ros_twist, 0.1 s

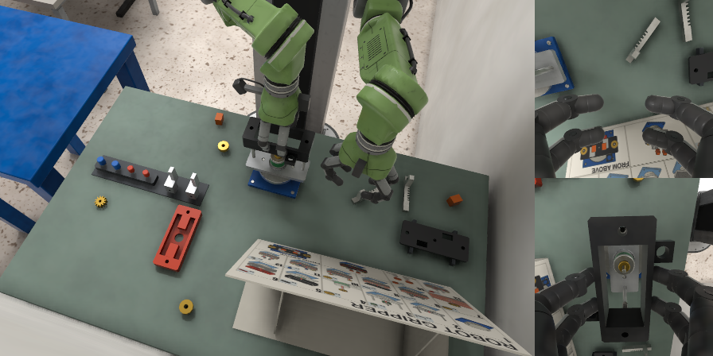R 395 87 964, 0 1 -100, -100 -1 0, 52, tips 19 -34 146, 18 34 146, -18 34 146, -18 -34 146. L 452 260 949, 0 0 -100, 25 97 0, 38, tips 18 27 131, 18 -27 130, -18 -27 131, -18 27 130. Base. Camera 833 201 1603, -46 -15 -88, -30 95 -1

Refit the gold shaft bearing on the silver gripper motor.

right_twist: {linear: {x: -0.004, y: -0.005, z: -0.020}, angular: {x: 0.00, y: 0.00, z: 0.00}}
right_gripper: {position: 0.037}
right_thumb: {thumb_x: 0.000, thumb_y: 0.000, thumb_z: 0.000}
right_index: {index_x: 0.000, index_y: 0.000, index_z: 0.000}
right_middle: {middle_x: 0.000, middle_y: 0.000, middle_z: 0.000}
right_ring: {ring_x: 0.000, ring_y: 0.000, ring_z: 0.000}
left_twist: {linear: {x: 0.000, y: 0.000, z: 0.000}, angular: {x: 0.00, y: 0.00, z: 0.00}}
left_gripper: {position: 0.038}
left_thumb: {thumb_x: 0.000, thumb_y: 0.000, thumb_z: 0.000}
left_index: {index_x: 0.000, index_y: 0.000, index_z: 0.000}
left_middle: {middle_x: 0.000, middle_y: 0.000, middle_z: 0.000}
left_ring: {ring_x: 0.000, ring_y: 0.000, ring_z: 0.000}
cmd_vel: {linear: {x: 0.000, y: 0.000}, angular: {z: 0.00}}
